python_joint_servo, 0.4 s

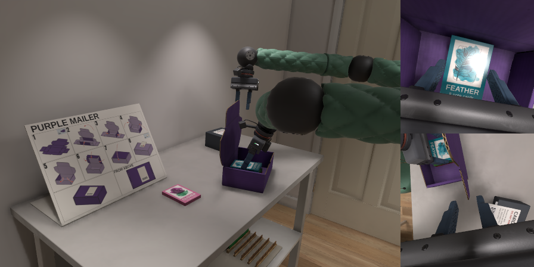R joints 94 29 -89 68 106 -88 -64, 967 -140 1058, -9 25 -96, 97 23 -3, 34. L joints 94 24 -108 96 -112 72 -90, 862 9 880, 36 8 -93, 21 -98 0, 77. Torso joints 652. Base. Camera 430 1051 1347, 50 -81 -31, -84 -54 4
right.servo_j([1.638, 0.512, -1.552, 1.187, 1.855, -1.540, -1.114])
right.gripper.move(0.034)
left.servo_j([1.634, 0.425, -1.878, 1.668, -1.950, 1.254, -1.579])
left.gripper.move(0.077)
torso.move(0.652)
base.move(0.000, 0.000, 0.000)

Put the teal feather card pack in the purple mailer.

left.servo_j([1.618, 0.420, -1.885, 1.661, -1.965, 1.244, -1.573])
left.gripper.move(0.089)
